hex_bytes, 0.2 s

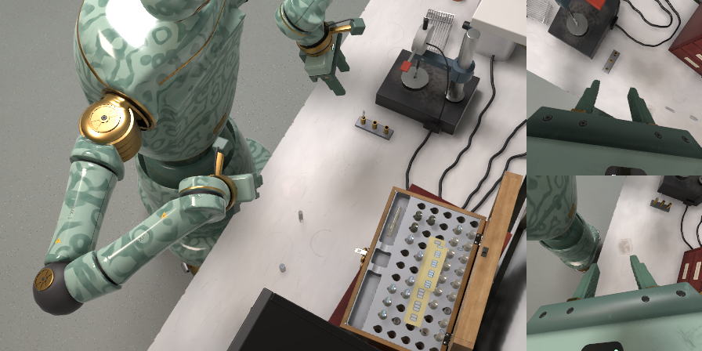R -149 1092 541, 21 81 54, 97 -23 -4, 54. L 56 1084 770, 37 93 -4, -20 3 -98, 49. Camera 1301, -9 89 45, 100 10 0

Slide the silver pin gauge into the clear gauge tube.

71985192B73388C98E9147D47CD92482D8917819E3
